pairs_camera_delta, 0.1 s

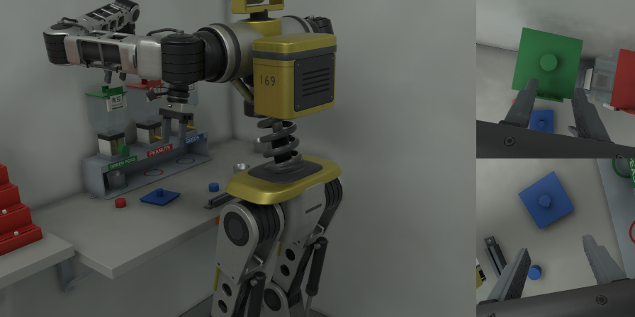R -196 -51 1557, -13 98 16, -68 -20 70, 64. L -362 -240 1524, -27 78 57, 68 -27 69, 42. Base. Camera 610, -4 -95 -32

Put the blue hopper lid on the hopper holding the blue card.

R: position x=-24 y=+41 z=-20 rotation rx=+1.4 ry=-11.4 rz=-5.4 | L: position x=-31 y=+22 z=-47 rotation rx=+0.8 ry=+0.0 rz=+1.4 | base forward=+0 left=+0 turn_left=+0.0
